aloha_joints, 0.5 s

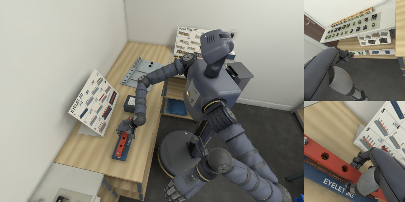R joints 66 5 -86 87 29 -98 99, 545 45 66, 1 -1 -100, 93 -36 1, 39, tips 16 20 124, 24 74 126, 7 74 125, -10 40 62, -22 40 55. L joints 127 111 -90 136 -98 94 -144, 327 442 316, 0 0 -100, -97 -26 0, 96, tips 15 12 123, 21 -106 124, 4 -106 125, -13 -107 122, -28 -104 102. Torso joints 698. Base. Camera 475 560 990, -13 -64 -76, -98 17 2
[2.218, 1.939, -1.578, 2.367, -1.710, 1.647, -2.511, 1.00, 0.015, 0.012, 0.123, 0.021, -0.106, 0.124, 0.004, -0.106, 0.125, -0.013, -0.107, 0.122, -0.028, -0.104, 0.102, 1.154, 0.083, -1.498, 1.510, 0.508, -1.711, 1.726, 0.41, 0.016, 0.020, 0.124, 0.024, 0.074, 0.126, 0.007, 0.074, 0.125, -0.010, 0.040, 0.062, -0.022, 0.040, 0.055, 0.698, 0.000, 0.000, 0.000]

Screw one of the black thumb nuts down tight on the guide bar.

[2.217, 1.940, -1.578, 2.368, -1.710, 1.647, -2.511, 1.00, 0.015, 0.012, 0.123, 0.021, -0.106, 0.124, 0.004, -0.106, 0.125, -0.013, -0.107, 0.122, -0.028, -0.104, 0.102, 1.173, 0.087, -1.487, 1.526, 0.526, -1.729, 1.721, 0.41, 0.015, 0.019, 0.124, 0.024, 0.074, 0.126, 0.007, 0.074, 0.125, -0.010, 0.040, 0.065, -0.021, 0.039, 0.059, 0.698, 0.000, 0.000, 0.000]
